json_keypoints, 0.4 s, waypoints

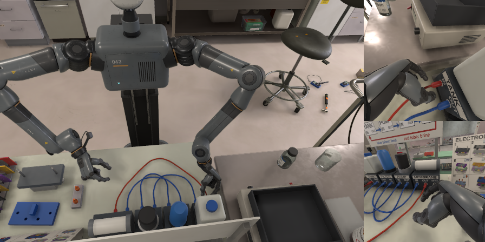R 412 -169 953, 6 67 -74, 100 -9 -1, 19, tips 26 20 124, 26 72 125, 6 40 65, -13 38 59. L 539 271 917, 57 -37 -73, 0 -90 45, 19, tips 25 -20 124, 26 -72 124, 6 -40 65, -13 -38 59. Base. Camera 918 36 1937, -61 14 -78, 15 99 6
{"right": {"points": [405.4, -249.5, 1041.5, 392.4, -166.9, 953.2, 431.7, -170.5, 952.9], "thumb": [25.7, 20.1, 123.7], "index": [25.8, 71.9, 124.8], "middle": [5.6, 40.2, 64.6], "ring": [-13.0, 37.7, 58.8]}, "left": {"points": [470.1, 315.2, 1004.6, 538.6, 253.6, 925.2, 538.7, 288.7, 907.8], "thumb": [25.5, -20.2, 124.0], "index": [25.8, -71.7, 124.5], "middle": [5.6, -40.0, 64.9], "ring": [-13.0, -37.6, 59.1]}, "base": [0.0, 0.0, 0.000]}

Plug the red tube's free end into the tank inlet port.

{"right": {"points": [404.6, -249.4, 1041.9, 391.6, -166.9, 953.5, 431.1, -170.5, 953.3], "thumb": [26.4, 20.1, 123.8], "index": [25.7, 72.3, 124.5], "middle": [5.6, 40.3, 64.5], "ring": [-12.7, 37.7, 58.9]}, "left": {"points": [420.8, 317.1, 1069.3, 489.3, 255.5, 989.9, 489.4, 290.5, 972.5], "thumb": [25.4, -19.8, 124.0], "index": [25.8, -71.3, 124.0], "middle": [5.6, -40.0, 64.8], "ring": [-12.7, -37.6, 59.8]}}
